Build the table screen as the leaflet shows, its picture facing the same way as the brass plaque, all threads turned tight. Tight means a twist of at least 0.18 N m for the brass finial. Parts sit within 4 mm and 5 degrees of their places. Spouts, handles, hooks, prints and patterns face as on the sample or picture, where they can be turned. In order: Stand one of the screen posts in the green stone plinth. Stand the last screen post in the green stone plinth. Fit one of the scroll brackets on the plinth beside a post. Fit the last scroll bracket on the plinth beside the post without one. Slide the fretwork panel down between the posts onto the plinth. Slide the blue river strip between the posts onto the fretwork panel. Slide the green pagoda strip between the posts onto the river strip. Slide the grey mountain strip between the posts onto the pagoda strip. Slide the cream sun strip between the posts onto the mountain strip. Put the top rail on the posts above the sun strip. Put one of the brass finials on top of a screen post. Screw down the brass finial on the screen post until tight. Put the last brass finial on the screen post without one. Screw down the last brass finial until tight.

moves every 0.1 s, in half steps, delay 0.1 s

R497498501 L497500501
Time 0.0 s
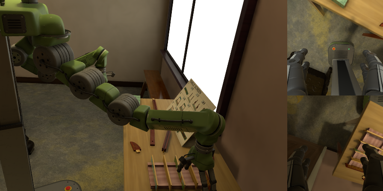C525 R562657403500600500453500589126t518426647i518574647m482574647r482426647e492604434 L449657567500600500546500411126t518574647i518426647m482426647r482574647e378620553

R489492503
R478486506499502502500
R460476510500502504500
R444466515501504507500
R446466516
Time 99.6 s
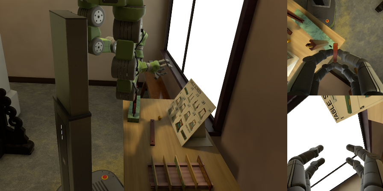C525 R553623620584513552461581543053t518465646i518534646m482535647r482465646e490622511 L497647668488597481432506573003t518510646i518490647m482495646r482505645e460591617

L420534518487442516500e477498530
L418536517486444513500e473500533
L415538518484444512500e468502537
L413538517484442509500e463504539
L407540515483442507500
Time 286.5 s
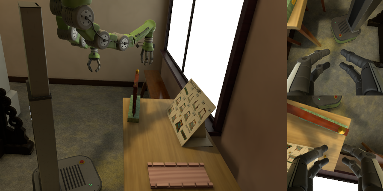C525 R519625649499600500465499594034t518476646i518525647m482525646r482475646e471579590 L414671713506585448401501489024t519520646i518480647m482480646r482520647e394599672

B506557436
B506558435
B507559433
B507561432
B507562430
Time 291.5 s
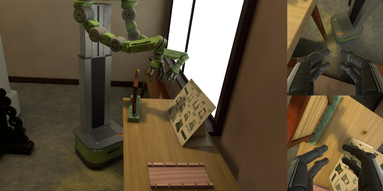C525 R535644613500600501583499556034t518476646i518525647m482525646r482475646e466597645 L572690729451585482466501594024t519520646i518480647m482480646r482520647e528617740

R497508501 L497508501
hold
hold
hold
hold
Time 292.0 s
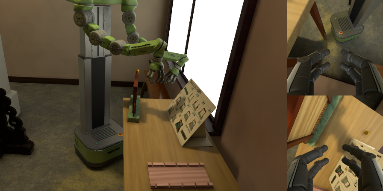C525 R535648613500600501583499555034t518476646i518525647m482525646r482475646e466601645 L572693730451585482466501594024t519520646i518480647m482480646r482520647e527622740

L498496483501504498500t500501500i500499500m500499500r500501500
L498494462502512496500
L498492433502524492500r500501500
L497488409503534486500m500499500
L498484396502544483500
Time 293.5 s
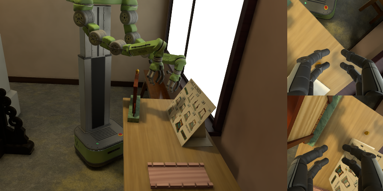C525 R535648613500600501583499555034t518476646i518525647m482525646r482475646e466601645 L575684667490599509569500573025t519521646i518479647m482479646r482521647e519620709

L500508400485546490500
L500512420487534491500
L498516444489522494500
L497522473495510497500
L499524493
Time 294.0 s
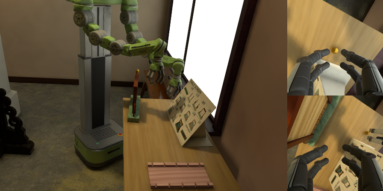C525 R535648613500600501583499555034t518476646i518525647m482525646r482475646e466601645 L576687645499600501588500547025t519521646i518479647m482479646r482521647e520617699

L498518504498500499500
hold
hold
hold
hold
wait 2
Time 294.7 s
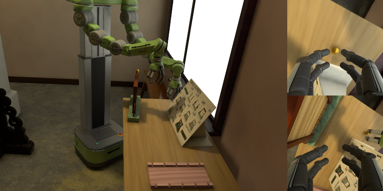C525 R535648613500600501583499555034t518476646i518525647m482525646r482475646e466601645 L576691645500600500589500546025t519521646i518479647m482479646r482521647e520618699

L496498503
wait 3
L495514502
L496532503
L496548503
L497554501
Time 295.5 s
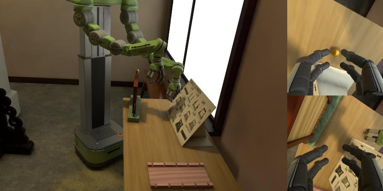C525 R535648613500600501583499555034t518476646i518525647m482525646r482475646e466601645 L576695646500600500589500546025t519521646i518479647m482479646r482521647e520618699

L496546500
L497528501
L496510503
L496502503
hold
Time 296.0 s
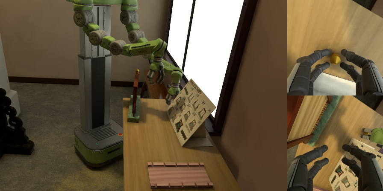C525 R535648613500600501583499555034t518476646i518525647m482525646r482475646e466601645 L576704646500600500589500546025t519521646i518479647m482479646r482521647e522617697

hold
Lt500498500i500503500m500502500r500497500
Lt500495500i500506500m500505500r500495500
Lr500495500
Lt500495500i500506500m500505500r500495500
Lt500495500i500506500m500505500r500495500
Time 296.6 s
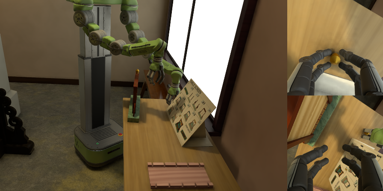C525 R535648613500600501583499555034t518476646i518525647m482525646r482475646e466601645 L576704646500600500589500546016t519516646i518484647m482483646r482516647e522617697

Lt500495500i500506500m500505500r500495500
Lt500495500i500506500m500505500r500495500
Lt500495500i500506500m500505500r500495500
Lt500495500i500506500m500505500r500495500
Lt500495500m500505500r500495500
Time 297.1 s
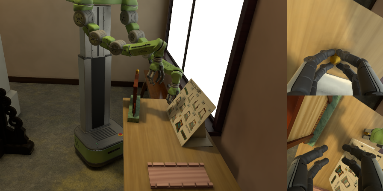C525 R535648613500600501583499555034t518476646i518525647m482525646r482475646e466601645 L576704646500600500589500546000t519509646i518493647m482490647r482509647e522617697

Li500503499m500505500r500495500
L496500503t500496499i500507497m500505498r500494498
Lt500491496i500514493m500512494r500487494
Lt500487494i500519490m500518491r500482491
Lr500482491
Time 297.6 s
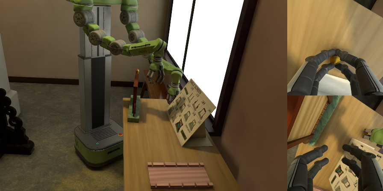C525 R535648613500600501583499555034t518476646i518525647m482525646r482475646e466601645 L576705646500600500589500546000t519506647i518494647m482494646r482506647e522617697

hold
hold
R481488501500502500500 L496482500
R462478499500504500500 L496462500
R435464499500508500500 L492432498500498500500
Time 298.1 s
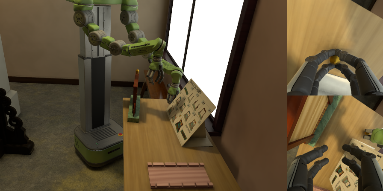C525 R533646613500600501584499555034t518476646i518525647m482525646r482475646e466601646 L576703645500600500589500546000t519505647i518494647m482494646r482505647e522618697

R411454497500512500500 L486410497500494500500
R395454493500516500500t500499500 L472398485501480498500
R389464487502518501500 L457402474502466501500
R387480482501518503500 L442412464502454501500
R387496477501520503500 L435424456502446501500
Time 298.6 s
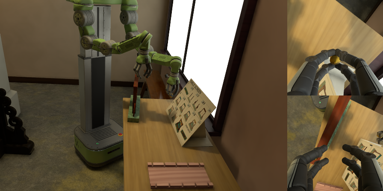C525 R509637611502600500590498544035t518475646i518525647m482525646r482475646e450603648 L570680642500600500579500561000t519505647i518494647m482494646r482505647e517618699

R388512475501522503500 L428434452500442500500
R390526472501522503500e424494518 L428440452500440500500e485496485
R395542470501522503500 L430442453500440500500
R403552470501522503500 L433444452502440501500
R407562470499522502500 L434446455501440503500
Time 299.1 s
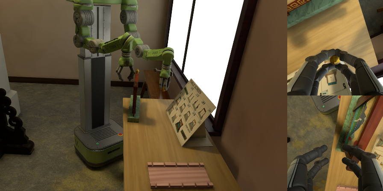C525 R482643603501600501597499526035t518475646i518525647m482525646r482475646e429604652 L552664629501600500537500593000t519505647i518494647m482494646r482505647e510616693

R416570470499522502500 L435446456499440502500
R421578473499520502500 L434448457500440500500
R426582473499520502500 L433448456500440500500
R431586476499518502500 L429448454500440500500
R436588479499518502500 L426450453500440500500
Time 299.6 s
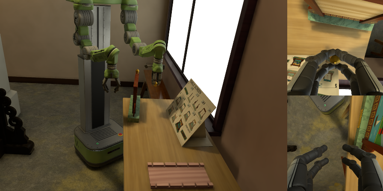C525 R461663595501600500600499507035t518475646i518525647m482525646r482475646e417617656 L535650617500600500483500599000t519505647i518494647m482494646r482505647e504611685

R443590480499516502500 L421454452499442502500
R448586483499514502500 L418456450499444502500
R459568487500510500500 L415462451500448500500
R474544493498506499500 L419466456500456500500
R488520498 L436476467498468499500
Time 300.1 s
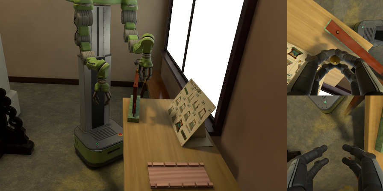C525 R448684590500600501600500495035t518475646i518525647m482525646r482475646e412628658 L513640603500600501437499578000t519505647i518494647m482494646r482505647e496604674

L459484480497480501500
L481492494
L495496502499498502500
hold
hold
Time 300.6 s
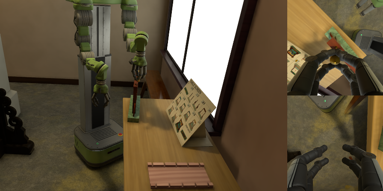C525 R447685590500600500600500495035t518475646i518525647m482525646r482475646e411629658 L506637599500600500428500569000t519505647i518494647m482494646r482505647e492601670

hold
hold
R503498504 L502498505
R504496505 L503498506
hold
hold
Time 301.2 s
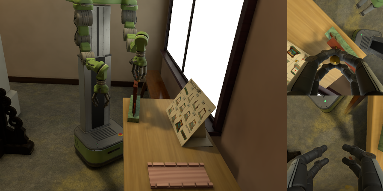C525 R447685590500600500600500495035t518475646i518525647m482525646r482475646e411629658 L506637599500600500428500569000t519505647i518494647m482494646r482505647e492601670

hold
L493498501
L486500497
L481504492
L480506491498500499500
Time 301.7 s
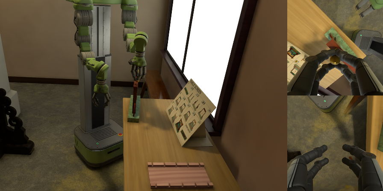C525 R447685590500600500600500495035t518475646i518525647m482525646r482475646e411629658 L504637598500600500428500569000t519505647i518494647m482494646r482505647e491601669

L485508494
L494508499
L498504504
L500500504
hold
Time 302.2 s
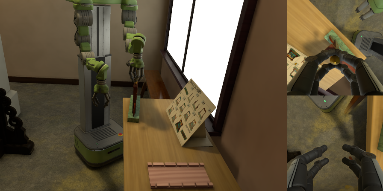C525 R447685590500600500600500495035t518475646i518525647m482525646r482475646e411629658 L502640596500600500428500569000t519505647i518494647m482494646r482505647e489602668

hold
L501500503
L501504503
L501506503
L501504503500500500500
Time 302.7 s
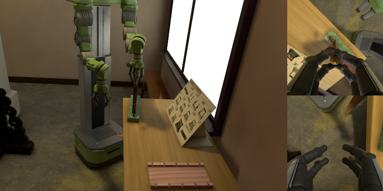C525 R447685590500600500600500495035t518475646i518525647m482525646r482475646e411629658 L502641596500600500428500569000t519505647i518494647m482494646r482505647e489603668

L500502504
hold
hold
Lt499490495i500516492m500514494r500486493
L500498504500504500500
L500498504500522500500m500514493
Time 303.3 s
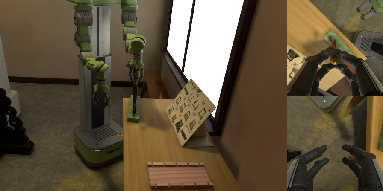C525 R447685590500600500600500495035t518475646i518525647m482525646r482475646e411629658 L502642596500600500428500570000t519505647i518494647m482494646r482505647e489603668

L500498504500544500500t500490495
L500498504500572500500
L500498504500594500500
L500498504500606500500i500517492m500514493r500484493
L500498504500608500500t500489494i500519490m500516492r500483491
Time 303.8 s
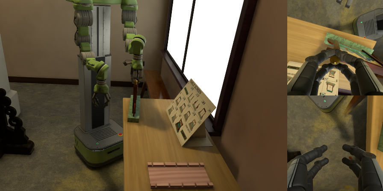C525 R447685590500600500600500495035t518475646i518525647m482525646r482475646e411629658 L502642596500600500478500598000t519505647i518494647m482494646r482506647e489602669

L501498503500606500500
L500498504500606500500
L500498504500608500500
L501498503500608500500
L501498503500608500500
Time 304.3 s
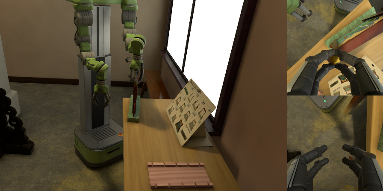C525 R447685590500600500600500495035t518475646i518525647m482525646r482475646e411629658 L502642596500600500568500573000t519505646i518494647m482494646r482505647e489600670

L500498504500608500500
L500498504500608500500
L501498503500608500500
L500498504500606500500
L500498504500606500500
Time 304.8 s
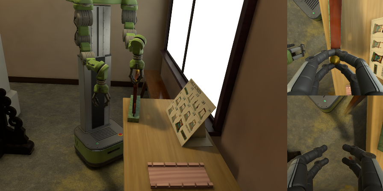C525 R447685590500600500600500495035t518475646i518525647m482525646r482475646e411629658 L502642596500600500599500484000t519505646i518494647m482494646r482505647e489597670

L500498504500608500500
L501498503500608500500
Re502502496 L501498503500608500500e499474502
L500498504500608500500
L500498504500606500500
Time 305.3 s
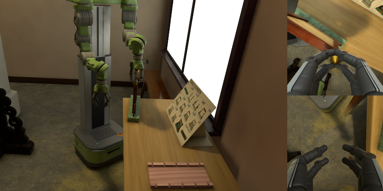C525 R447685590500600500600500495035t518475646i518525647m482525646r482475646e411629658 L502642596500600500543500410000t519505646i518494647m482494646r482505647e489592671

L501498503500606500500
L501498503500608500500
L500498504499608502500e503494499
L500498504499608502500
L501498503500606500500e500496500
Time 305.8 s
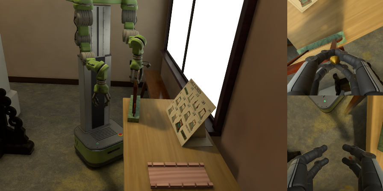C525 R447685590500600500600500495035t518475646i518525647m482525646r482475646e411630658 L502642596500600500450500414000t519505646i518494647m482494646r482505647e489588672

L499498502500608500500e501498498
L498498504500608500500e500502500
L500498504499608502500
L501498503500604500500i500518491e500496500
Re502496496 L501498503500586500500t499494497i500511494m500509495r500490495
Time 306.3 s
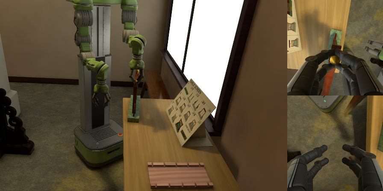C525 R447685590500600500600500495035t518475646i518525647m482525646r482475646e411630658 L502642596500600500400500493000t519505646i518494647m482494646r482505647e489587672

L500498504500562500500t499505499i500498498m500497499r500503498e501498498
L500498504500534500500t499512500i500489499m500489500r500511500
Lt500512500i500488500m500488500r500512500
Lt500509501i500489501m500489501
Lt500503501i500492501m500492501
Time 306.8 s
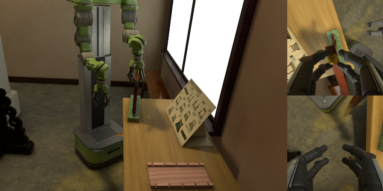C525 R447685590500600500600500495035t518475646i518525647m482525646r482475646e411630658 L502642596501600500405500531016t518517646i518485646m482486646r482515646e489586672

Lm500494501
Li500499500m500499501
Lt500502500m500499500r500502500
hold
hold
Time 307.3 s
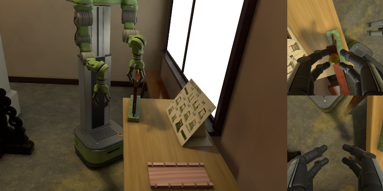C525 R447685590500600500600500495035t518475646i518525647m482525646r482475646e411630658 L502642596501600500405500531023t518519647i518480647m482480647r482519646e489586672

hold
hold
L501498503499478502500
L501498503499454502500
L501498503500426500500
L502500505500404500500m500501500
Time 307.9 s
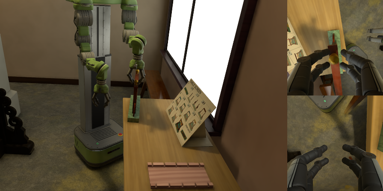C525 R447685590500600500600500495035t518475646i518525647m482525646r482475646e411630658 L502642596500600500400500509024t518520647i518480647m482479646r482520646e489587672

L503498504498394499500
L501498503500392500500
L501498503500392500500
L501498503500392500500
L503498504500392500500
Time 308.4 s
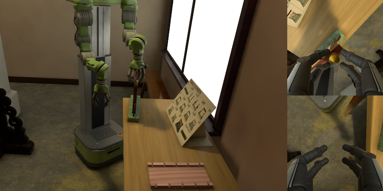C525 R447685590500600500600500495035t518475646i518525647m482525646r482475646e411630658 L502642596500600500435500424024t518520647i518480647m482480646r482520646e489592671

L501498503500392500500
L500498504500392500500
L500498504500392500500
L503498504500392500500
L503498504500392500500
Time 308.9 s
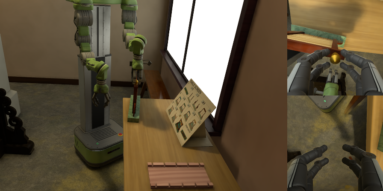C525 R447685590500600500600500495035t518475646i518525647m482525646r482475646e411630658 L502642596500600500527500404024t518520647i518480647m482480646r482520646e489596670

L501498503501390498500
L500498504500394500500
L500498504500414500500
L500500504500438500500
L501498503500466500500
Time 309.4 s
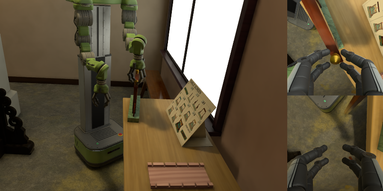C525 R447685590500600500600500495035t518475646i518525647m482525646r482475646e411630658 L502642596500600500592500460024t518520647i518480647m482480646r482520646e490599669

L501498503
hold
hold
L500498504500478500500
L500498504500452500500
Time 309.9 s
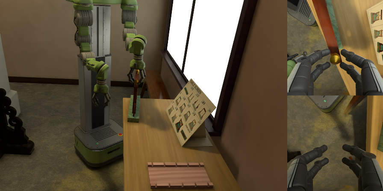C525 R447685590500600500600500495035t518475646i518525647m482525646r482475646e411630658 L502642596500600500595500470024t518520647i518480647m482480646r482520646e490600669

L500498504498426499500
L500498504498406499500
L500498504500396500500
L500498504500392500500
L500498504500392500500
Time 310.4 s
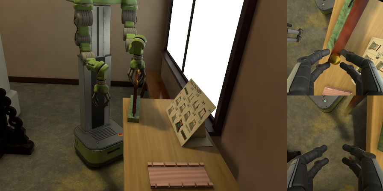C525 R447685590500600500600500495035t518475646i518525647m482525646r482475646e411630658 L502642596500600500589500545024t518520647i518480647m482480646r482520646e490602669

L500498504500396500500t500496500i500503500m500502500r500498500
L501498503500414500500t500494500i500505500m500505500r500495500
L501498503500438500500t500494500i500505500
L500498504500466500500t500494500i500505500m500505500r500495500
Lt500494500i500505500m500505500r500495500
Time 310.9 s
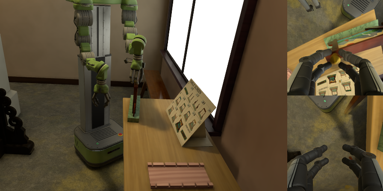C525 R447685590500600500600500495035t518475646i518525647m482525646r482475646e411630658 L502642596500600501534499594014t518514647i518485647m482484646r482516646e490603668

Lt500494500i500505500m500505500r500495500
Lt500494500i500505500m500505500r500495500
Lt500495500i500505500m500505500r500495500
L500498504498504499500i500505500m500505500r500495500
L501498503500522500500i500505500m500501500r500495500
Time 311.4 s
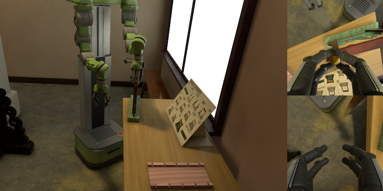C525 R447685590500600500600500495035t518475646i518525647m482525646r482475646e411630658 L502642596500600501532499595000t518506647i518491647m482490647r482509647e490603668

L501498503499546502500t500497499i500503499m500503499r500497499
L500498504499574502500t500492496i500510495m500510495r500491495
L502498505500596500500t500490495i500514493m500513494r500487494
L500498504500608500500t500490495i500514493m500513494r500487494
L500498504500610500500t500489495i500515493m500513494r500487494
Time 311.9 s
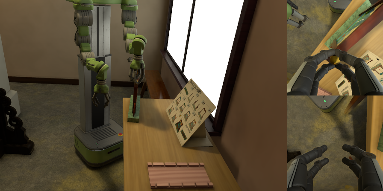C525 R447685590500600500600500495035t518475646i518525647m482525646r482475646e411630658 L503642596500600500580500560000t519504647i518493647m482494646r482506646e490602669

L500498504500610500500t500488494i500517492m500515493r500485493
L500496504500610500500i500518491r500485492
L500496504500610500500
L501498503500610500500
L501498503500610500500
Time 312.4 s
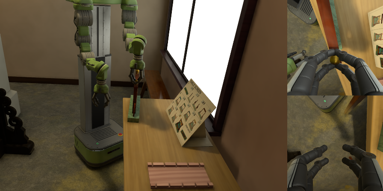C525 R447685590500600500600500495035t518475646i518525647m482525646r482475646e411630658 L503642596500600501594500466000t519504646i518493647m482495646r482506646e490600669

L500496504500610500500
L500498504499610502500
L500498504499610502500
L500496504500610500500
L500498504498610499500
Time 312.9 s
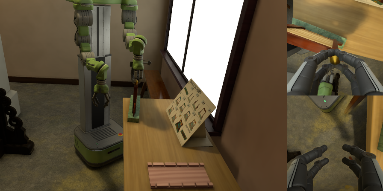C525 R447685590500600500600500495035t518475646i518525647m482525646r482475646e411630658 L503642596500600501522501403000t519504646i518493647m482495646r482506646e490597670

L501498503500610500500
L501496503500610500500
L500496504500610500500
L500498504499610502500
L500498504499610502500
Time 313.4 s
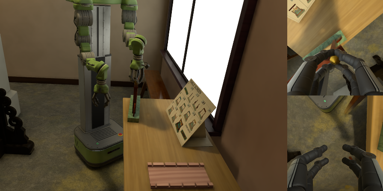C525 R447685590500600500600500495035t518475646i518525647m482525646r482475646e411630658 L502642596501600500430501428000t519504646i518493647m482495646r482506646e489593671

L501498503500610500500
L500498504500610500500
L500496504500606500500i500517492r500485493
L500496504500586500500t499495496i500510494m500508495r500492495
L501498503500564500500t499507499i500497498m500495499r500504499
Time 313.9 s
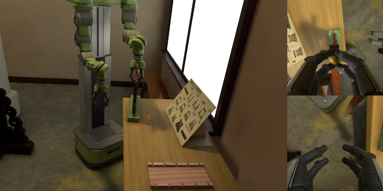C525 R447685590500600500600500495035t518475646i518525647m482525646r482475646e411630658 L503642596500600500401500517000t519504646i518493647m482495646r482506646e489588672

L501498503500536500500t499515500i500488500m500486501r500513501
Lt500515501i500487501m500486502r500513502
Lt500512501m500488501r500512501
Lt500504500m500495500r500505500
L500498504t500502500i500497500m500497500r500503500
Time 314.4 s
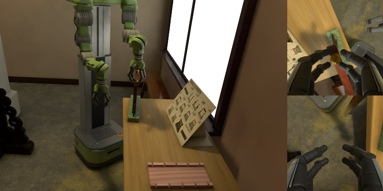C525 R447685590500600500600500495035t518475646i518525647m482525646r482475646e411630658 L503642596501600500408500538024t518521646i518481647m482481646r482519646e489586672

Lt500501500m500498500r500502500
Li500498500
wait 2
L500498504500478500500t500498500i500502500m500502500r500498500
L501498503500452500500t500497499i500506498m500505499r500495499
L499498502500422500500t500499500i500502500m500501500r500498500
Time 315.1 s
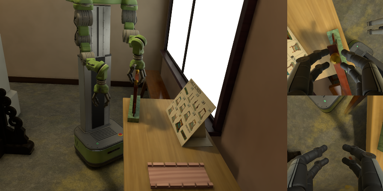C525 R447685590500600500600500495035t518475646i518525647m482525646r482475646e411630658 L503642596500600501404500528026t518521646i518479647m482479646r482521646e489586672

L499498502498400499500t500497499i500504499m500504499r500496499
L500498504498390499500t500500501i500498501m500499501r500501501
L500500504499388502500
L500500504500388500500
L501498503500388500500r500501500
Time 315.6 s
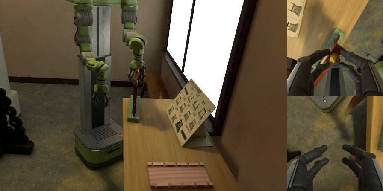C525 R447685590500600500600500495035t518475646i518525647m482525646r482475646e411630658 L502642596500600500419500441023t518520647i518481647m482481647r482519647e489591671

L501498503498386499500
L501498503498386499500
L500500504500388500500
L500498504500388500500
L500498504500388500500
